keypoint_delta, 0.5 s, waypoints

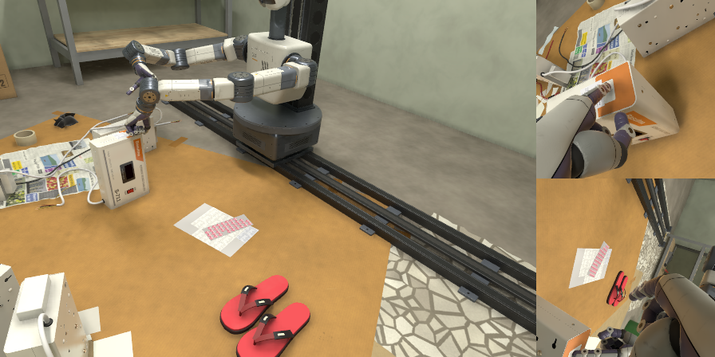R -484 573 1443, -15 54 -82, 97 23 -3, 72, tips 15 -12 123, 15 105 124, 6 44 74, -10 40 66, -22 39 59. L -426 666 1240, 19 98 -9, 89 -21 -41, 0, tips 33 -78 95, 27 -143 97, 5 -40 64, -10 -38 59, -22 -38 55. Base. Camera 962, 4 55 84, 100 -7 0

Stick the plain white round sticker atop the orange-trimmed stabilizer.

R500501499504501500496499500t500500500m500499500r500500499l500500500 L499500500509496497502499500t500500499i500494492m500501500r500501500l500500500 B500500500
